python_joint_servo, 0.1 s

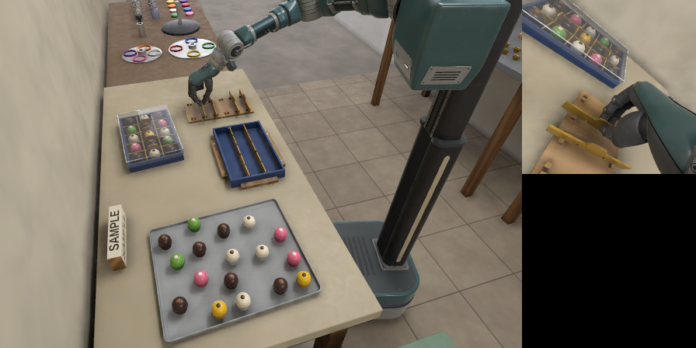R joints 69 47 -87 76 -118 35 -155, 682 -224 895, 8 2 -100, 96 26 8, 0, tips 15 40 124, 23 53 124, 6 53 125, -9 40 58, -21 40 53. Torso joints 755. Base. Camera 507 874 1559, -3 -73 -68, -100 3 0
arm.servo_j([1.213, 0.828, -1.519, 1.326, -2.054, 0.614, -2.706])
arm.gripper.move(0.000)
arm.move_thumb(0.015, 0.040, 0.124)
arm.move_index(0.023, 0.053, 0.124)
arm.move_middle(0.006, 0.053, 0.125)
arm.move_ring(-0.009, 0.040, 0.058)
arm.move_little(-0.021, 0.040, 0.053)
torso.move(0.755)
base.move(0.000, 0.000, 0.000)

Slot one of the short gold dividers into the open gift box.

arm.servo_j([1.248, 0.852, -1.507, 1.380, -2.064, 0.663, -2.675])
arm.move_thumb(0.016, 0.052, 0.120)
arm.move_index(0.022, 0.049, 0.123)
arm.move_middle(0.006, 0.047, 0.122)
arm.move_ring(-0.010, 0.041, 0.057)
arm.move_little(-0.021, 0.041, 0.051)
